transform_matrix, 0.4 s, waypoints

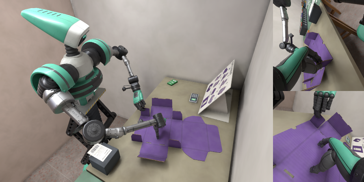R 459 7 17, 2 2 -100, -24 97 1, 85, tips 15 -4 124, 24 97 125, 6 97 125, -10 40 66, -22 39 60. L 328 144 64, 48 3 -87, -7 100 0, 0, tips 15 -40 124, 23 -53 125, 7 -53 125, -10 -40 63, -21 -39 57. Base. Camera 621 -675 792, -31 78 -55, 95 31 -10
right matrix: -0.971 -0.238 0.018 0.459 -0.238 0.971 0.015 0.007 -0.021 0.010 -1.000 0.017; gripper: 0.085; thumb: 0.015 -0.004 0.124; index: 0.024 0.097 0.125; middle: 0.006 0.097 0.125; ring: -0.010 0.040 0.066; little: -0.022 0.039 0.060
left matrix: -0.872 -0.072 0.484 0.328 -0.065 0.997 0.032 0.144 -0.485 -0.003 -0.874 0.064; gripper: 0.000; thumb: 0.015 -0.040 0.124; index: 0.023 -0.053 0.125; middle: 0.007 -0.053 0.125; ring: -0.010 -0.040 0.063; little: -0.021 -0.039 0.057
base: 0.000 0.000 0.000

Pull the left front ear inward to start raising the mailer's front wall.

right matrix: -0.973 -0.229 0.016 0.458 -0.229 0.973 -0.015 0.004 -0.012 -0.019 -1.000 0.006; gripper: 0.083; index: 0.024 0.096 0.125; middle: 0.005 0.093 0.127; little: -0.022 0.040 0.059
left matrix: -0.873 -0.082 0.481 0.339 -0.073 0.997 0.037 0.144 -0.482 -0.003 -0.876 0.074; thumb: 0.018 -0.064 0.114; index: 0.021 -0.043 0.121; middle: 0.005 -0.041 0.119; ring: -0.010 -0.040 0.059; little: -0.021 -0.040 0.053
base: 0.001 0.000 0.001
